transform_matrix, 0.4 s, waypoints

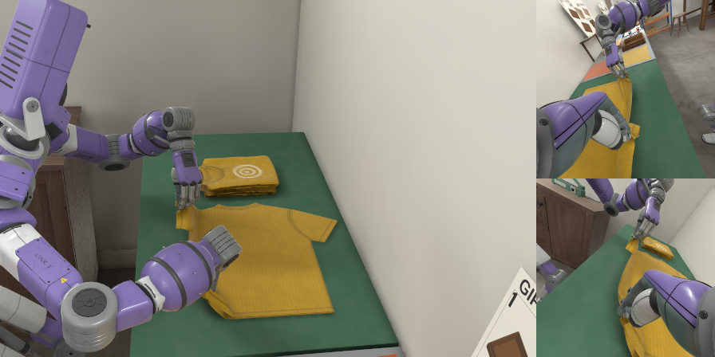R 486 -149 62, -16 0 -99, 9 100 -1, 0, tips 13 51 120, 22 47 123, 4 59 127, -12 49 122. L 443 146 113, -16 -1 -99, -38 92 5, 0, tips 15 -46 122, 17 -60 126, 4 -54 125, -12 -50 122. Base. Camera 450 -1241 985, 14 86 -50, 99 -14 4
right matrix: -0.984 0.089 -0.156 0.486 0.090 0.996 0.000 -0.149 0.156 -0.014 -0.988 0.062; gripper: 0.000; thumb: 0.013 0.051 0.120; index: 0.022 0.047 0.123; middle: 0.004 0.059 0.127; ring: -0.012 0.049 0.122
left matrix: -0.909 -0.385 -0.160 0.443 -0.388 0.922 -0.009 0.146 0.151 0.054 -0.987 0.113; gripper: 0.000; thumb: 0.015 -0.046 0.122; index: 0.017 -0.060 0.126; middle: 0.004 -0.054 0.125; ring: -0.012 -0.050 0.122
base: 0.000 0.000 0.000

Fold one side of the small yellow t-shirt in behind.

right matrix: -0.975 0.088 -0.203 0.504 0.090 0.996 0.001 -0.150 0.202 -0.017 -0.979 0.068; thumb: 0.019 0.071 0.108; index: 0.020 0.037 0.117; middle: 0.005 0.044 0.120; ring: -0.012 0.050 0.122
left matrix: -0.915 -0.350 -0.204 0.483 -0.356 0.934 -0.004 0.147 0.192 0.069 -0.979 0.126; thumb: 0.019 -0.072 0.108; index: 0.020 -0.036 0.116; middle: 0.005 -0.045 0.120
